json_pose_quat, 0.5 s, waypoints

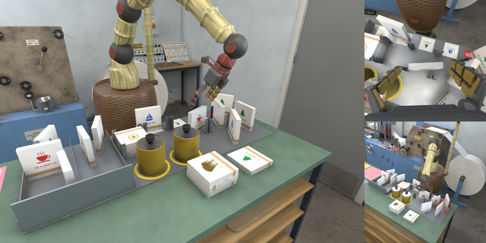R 520 176 150, -48 -15 -86, -31 95 0, 132. Base. Camera 1180 -328 456, -76 48 -43, 53 85 1
{"arm": {"position": [0.520, 0.176, 0.150], "rotation": [0.257, 0.153, -0.953, 0.040], "gripper": 0.132}, "base": [0.000, 0.000, 0.000]}

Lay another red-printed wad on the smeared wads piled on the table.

{"arm": {"position": [0.519, 0.176, 0.115], "rotation": [0.257, 0.155, -0.953, 0.043]}}
